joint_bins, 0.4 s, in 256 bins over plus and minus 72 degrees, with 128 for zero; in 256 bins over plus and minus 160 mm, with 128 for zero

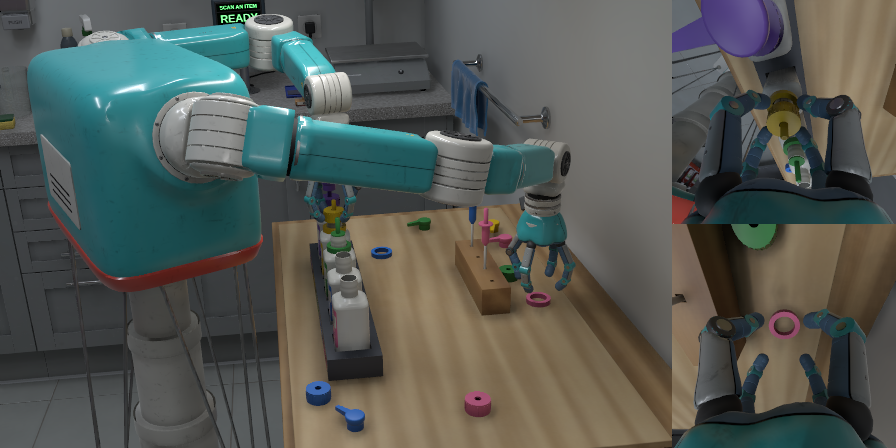R joints 69 38 -73 53 -96 76 -84, 587 -289 59, 0 0 -100, 36 -93 0, 60, tips 0 -37 123, 36 0 123, 0 37 123, -36 0 123. L joints 92 16 -81 101 -90 81 109, 322 -45 168, 0 -1 -100, 99 11 0, 43, tips 0 28 123, 28 0 123, 0 -28 123, -28 0 122. Torso joints 534. Base. Camera -357 -1292 730, 44 81 -38, 87 -50 -5

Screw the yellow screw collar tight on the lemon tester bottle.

128 128 128 128 128 128 128 122 128 128 128 128 128 128 128 128 128 128 128 128 128 128 128 128 128 128 202 71 128 125 128 125 128 128 128 131 128 130 128 128 128 128 128 128
